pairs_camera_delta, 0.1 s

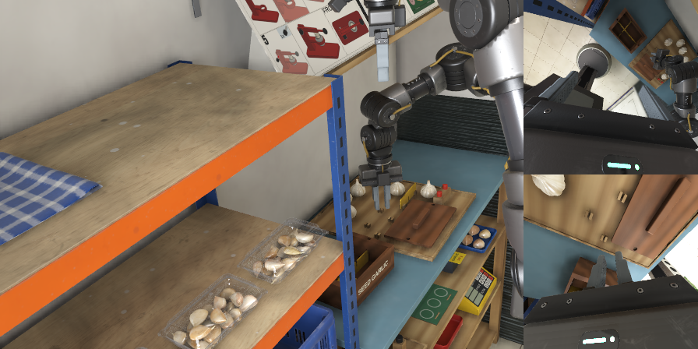R 341 85 1605, 13 92 38, 99 -14 -1, 18. L 241 -217 1128, 12 88 45, 17 -47 87, 110. Base. Camera 1811, -12 -88 -45

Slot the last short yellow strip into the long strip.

R: position x=+28 y=-24 z=+39 rotation rx=+2.4 ry=+9.0 rz=+4.9 | L: position x=+0 y=+0 z=+0 | base forward=+0 left=+0 turn_left=+0.0
